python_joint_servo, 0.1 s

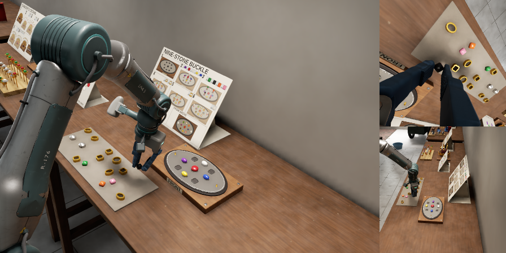R joints -10 33 103 18 46 -17, 552 149 81, -5 22 -97, -24 95 22, 20. Torso joints 158. Base. Camera -77 -452 785, 71 46 -54, 58 -81 7
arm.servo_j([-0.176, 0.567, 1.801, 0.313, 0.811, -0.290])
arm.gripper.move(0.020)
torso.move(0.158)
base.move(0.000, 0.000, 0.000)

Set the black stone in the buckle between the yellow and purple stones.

arm.servo_j([-0.107, 0.668, 1.585, 0.265, 0.972, -0.442])
arm.gripper.move(0.013)
